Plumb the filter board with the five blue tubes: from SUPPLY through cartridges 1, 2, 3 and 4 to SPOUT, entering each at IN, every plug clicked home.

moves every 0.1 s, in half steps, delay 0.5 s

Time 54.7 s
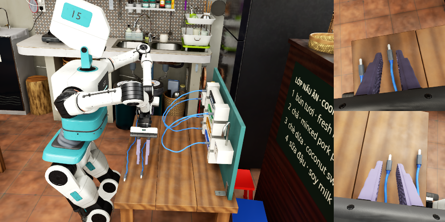C526 R479709525500582443400500500028e470609504 L478709661501582558600500498028e465615685

R500536487e506538485 L501534509e500538513
R499526491e504528491 L499528508
R500518494e502524490 L500520506
R501512496e500520487 L499512502
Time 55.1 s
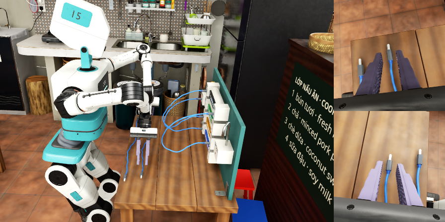C526 R478713524500582442400500500028e471612503 L478712662501582557600500499028e466618686

R501508498e501518492 L502506501
L502504501
hold
hold
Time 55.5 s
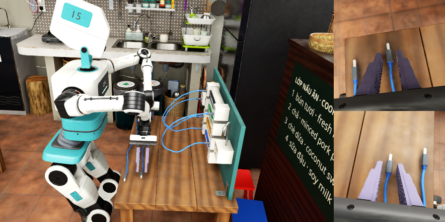C526 R478720521500582442400500500028e472620501 L478720664500582557600500499028e466624687

R500504500500500500472 L502504501498498499472
hold
L502504501500500500500
hold
